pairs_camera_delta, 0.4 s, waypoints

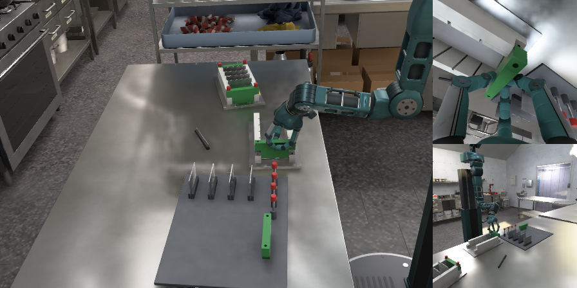R 190 3 1544, -29 77 57, -7 58 -81, 14, tips 0 -26 152, 9 5 150, -9 5 149. Base. Camera 953, -6 -83 -55

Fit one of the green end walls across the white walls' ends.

position x=+0 y=+8 z=+5 rotation rx=+0.0 ry=+0.0 rz=+0.0 grip=-14 thumb thumb_x=+0 thumb_y=+22 thumb_z=-11 index index_x=-4 index_y=-13 index_z=-5 middle middle_x=+2 middle_y=-12 middle_z=-4 | base forward=+0 left=+0 turn_left=+0.0
